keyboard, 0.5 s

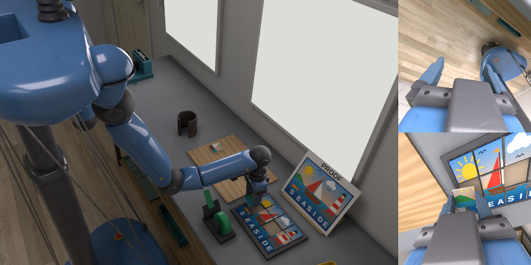R 213 1042 848, 0 100 0, 31 0 -95, 49. L -583 1096 1447, 0 100 1, 75 1 -66, 94. Base. Camera 1092, 0 64 76, 100 -1 0

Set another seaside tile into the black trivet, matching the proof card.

R> d11 f9 s14 q8 x3
